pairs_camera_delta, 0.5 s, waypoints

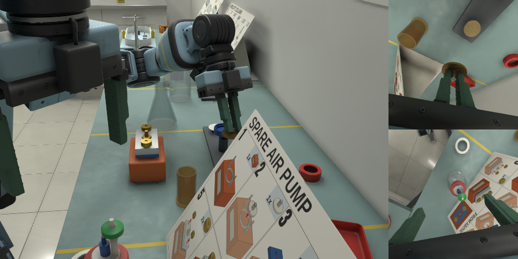R -123 23 354, -1 89 45, 62 -35 71, 110. L 83 -7 764, 20 98 2, 90 -19 40, 10. Base. Camera 494, 2 -89 -45

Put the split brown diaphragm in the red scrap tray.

R: position x=+0 y=+0 z=+0 | L: position x=+0 y=+0 z=+0 grip=-10 | base forward=+3 left=+4 turn_left=-1.2
